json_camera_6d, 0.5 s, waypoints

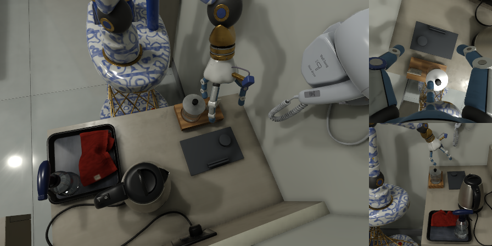R 104 -56 577, 8 74 67, -99 12 -2, 116, tips 0 -66 147, 57 33 147, -57 33 147. Base. Camera 673, 14 -37 -92
{"arm": {"position": [0.104, -0.056, 0.577], "rotation": [0.095, 0.660, -0.745, -0.993, 0.120, -0.020], "gripper": 0.116, "thumb": [0.000, -0.066, 0.147], "index": [0.057, 0.033, 0.147], "middle": [-0.057, 0.033, 0.147]}, "base": [0.000, 0.000, 0.000]}

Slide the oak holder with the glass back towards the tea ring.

{"arm": {"position": [0.198, -0.067, 0.640], "rotation": [0.016, 0.670, -0.742, -0.991, 0.108, 0.077], "gripper": 0.115, "thumb": [0.000, -0.066, 0.147], "index": [0.058, 0.033, 0.147], "middle": [-0.057, 0.033, 0.147]}, "base": [0.000, 0.000, 0.000]}
